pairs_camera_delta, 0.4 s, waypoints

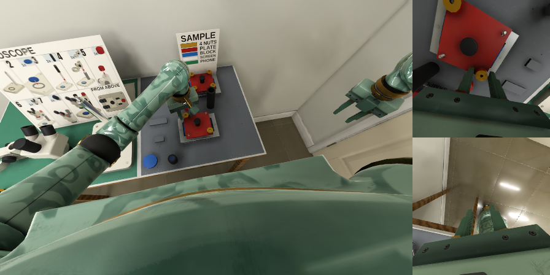R 497 -81 511, 0 39 92, 65 70 -30, 37. L -87 -96 601, 0 41 91, -92 37 -16, 33. Base. Camera 574, 0 -40 -92

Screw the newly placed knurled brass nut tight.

R: position x=+0 y=+0 z=+0 | L: position x=+1 y=+0 z=+0 rotation rx=+0.0 ry=-20.4 rz=-45.2 | base forward=+0 left=+0 turn_left=+0.0
